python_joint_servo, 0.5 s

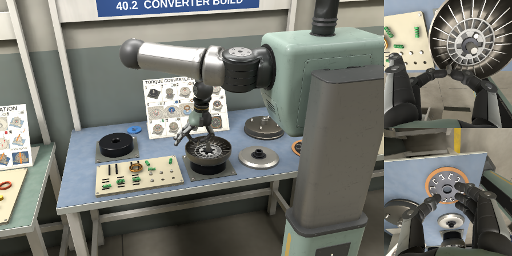R joints 101 70 -122 120 -64 -1 -43, 400 -329 123, -3 14 -99, -100 -1 3, 27, tips 0 -23 145, 23 22 146, 0 21 146, -23 22 146. L joints 97 57 -119 132 -75 -14 -117, 368 291 128, 2 10 -100, -17 -98 -10, 5, tips 0 14 129, 23 -93 138, 0 -9 131, -23 -90 138. Torso joints 843. Base. Camera -803 555 827, 87 -18 -47, -21 -98 -2
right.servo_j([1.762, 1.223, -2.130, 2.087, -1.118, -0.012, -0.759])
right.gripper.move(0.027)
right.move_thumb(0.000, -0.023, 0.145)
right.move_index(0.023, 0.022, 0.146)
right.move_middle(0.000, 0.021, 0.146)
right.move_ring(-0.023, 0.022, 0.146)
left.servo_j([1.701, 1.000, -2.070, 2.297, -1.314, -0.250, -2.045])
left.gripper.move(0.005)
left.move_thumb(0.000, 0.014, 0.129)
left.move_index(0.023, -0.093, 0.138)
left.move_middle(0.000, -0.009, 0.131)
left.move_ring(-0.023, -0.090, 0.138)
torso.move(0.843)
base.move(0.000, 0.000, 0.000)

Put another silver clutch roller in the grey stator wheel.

right.servo_j([1.749, 1.220, -2.135, 2.080, -1.105, -0.019, -0.765])
left.servo_j([1.607, 0.856, -2.062, 2.219, -1.256, -0.290, -1.981])
left.gripper.move(0.000)
left.move_thumb(0.000, 0.001, 0.122)
left.move_index(0.023, -0.094, 0.137)
left.move_middle(0.000, 0.010, 0.119)
left.move_ring(-0.023, -0.088, 0.140)
torso.move(0.848)
